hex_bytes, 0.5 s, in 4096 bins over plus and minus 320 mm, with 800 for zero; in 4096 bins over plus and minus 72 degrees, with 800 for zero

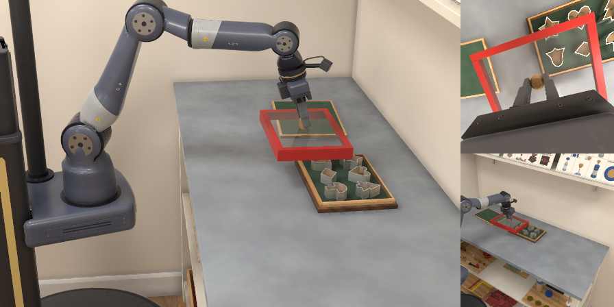R 195 735 1787, 26 96 3, 13 0 -99, 27. Base. Camera 856, 0 42 91, 100 -1 0

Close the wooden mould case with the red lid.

964AEA8BE8048037FCD35800800800
